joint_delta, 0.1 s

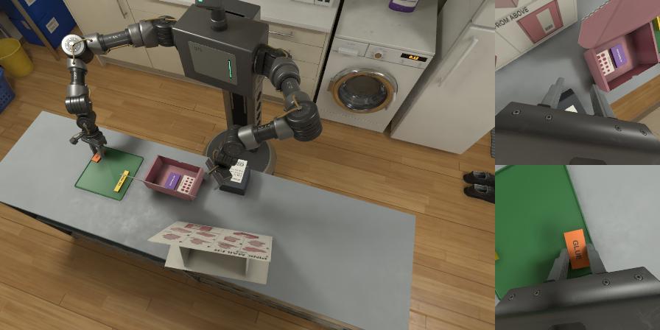R joints 95 53 -121 89 -48 -7 -53, 590 -447 26, 31 0 -95, -2 -100 0, 34. L joints 112 37 -120 112 -46 2 -45, 550 181 164, 24 -32 -92, -53 -84 15, 50. Torso joints 765. Base. Camera 949 548 1261, -42 -21 -88, -41 91 -2

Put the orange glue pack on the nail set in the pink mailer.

R549503511540447504533494 L500501500501500499499500 B500500500
